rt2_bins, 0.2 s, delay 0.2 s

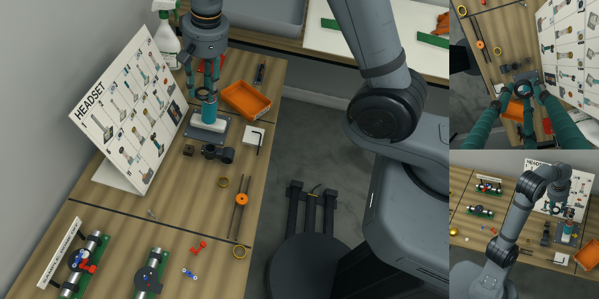R 598 -56 238, 0 0 -100, 76 65 0, 45. Base. Camera 341 475 792, 19 -56 -81, -90 -42 8

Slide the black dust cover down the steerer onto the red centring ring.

0 132 108 122 128 128 128 196 128 128 128
